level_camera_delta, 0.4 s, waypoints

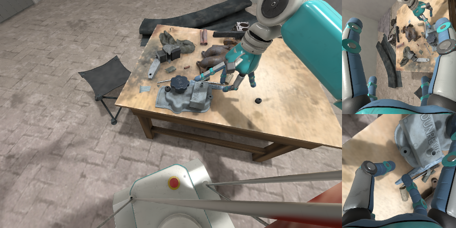R 170 316 300, -18 98 -1, -3 0 100, 19, tips 0 -17 123, 94 0 110, 0 15 123, -96 0 109. L -191 -57 207, 80 43 41, 33 26 -91, 126, tips 0 73 123, 73 0 123, 0 -73 123, -73 0 123. Camera 417, 0 86 52, 100 0 0

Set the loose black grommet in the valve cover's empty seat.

R640525503500500497515t500494500i500500499m500508500r499500499 L500500500
